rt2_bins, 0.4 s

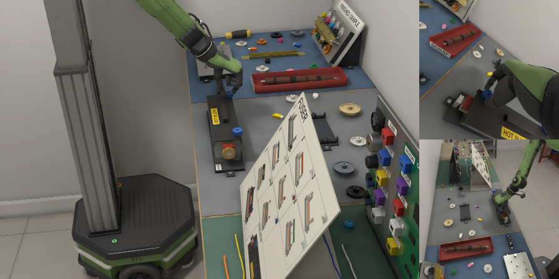R 375 -380 99, 0 0 -100, 100 -5 0, 8, tips 7 29 125, 21 59 125, 6 44 70, -10 41 63. Base. Camera 175 -1815 843, 8 84 -53, 99 -13 -6

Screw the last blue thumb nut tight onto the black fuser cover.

0 128 128 128 128 128 128 229 125 112 131 125 143 132 128 128 128 128 128 128 128 128 128
